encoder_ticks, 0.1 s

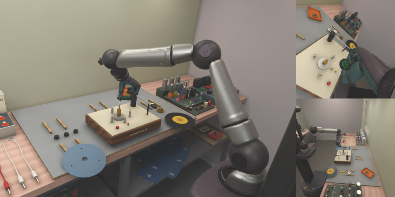R joints 3 42 37 68 123 -95 -61, 612 59 204, 0 0 -100, 9 -100 0, 24, tips 17 21 107, 16 74 108, 6 45 63, -10 43 56, -22 41 51. Torso joints 672. Base. Camera -116 644 637, 65 -64 -41, -66 -74 11
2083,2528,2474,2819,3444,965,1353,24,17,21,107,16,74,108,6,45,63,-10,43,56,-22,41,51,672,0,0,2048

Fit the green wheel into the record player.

2083,2530,2473,2821,3443,968,1355,9,17,29,105,18,65,105,6,45,62,-10,43,55,-21,41,51,672,0,0,2048
